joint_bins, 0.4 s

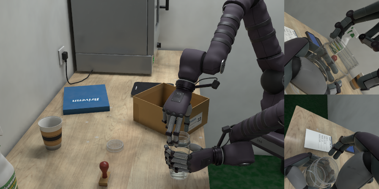R joints 12 7 17 123 -29 18 2, 556 -224 1037, 0 0 -100, 93 37 0, 84, tips 15 -8 140, 24 91 140, 7 91 141, -9 32 70, -22 32 62. L joints -15 67 28 112 1 -75 47, 569 -264 978, 34 -94 0, -94 -34 -1, 6, tips 17 -28 137, 20 -55 137, 4 -44 137, -12 -51 135, -28 -71 120. Torso joints 541. Camera 1234 427 1624, -56 -71 -43, -78 62 0

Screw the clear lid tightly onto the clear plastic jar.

131 123 135 120 142 141 116 188 128 128 128 128 128 128 128 128 128 128 128 128 128 128 128 128 128 128 128 128 128 128 0 127 128 128 128 128 128 128 128 128 127 127 128 128 129 128 128
